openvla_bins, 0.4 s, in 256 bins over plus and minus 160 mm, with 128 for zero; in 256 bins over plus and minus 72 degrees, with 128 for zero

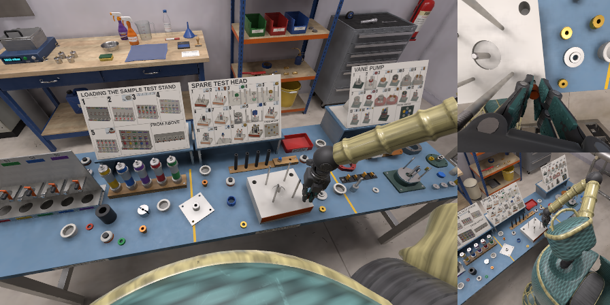R 327 174 879, 0 67 74, 98 14 -13, 13. Head -16 48. Camera 886, 0 -67 -74

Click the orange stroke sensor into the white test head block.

128 129 129 128 128 128 18 128 128
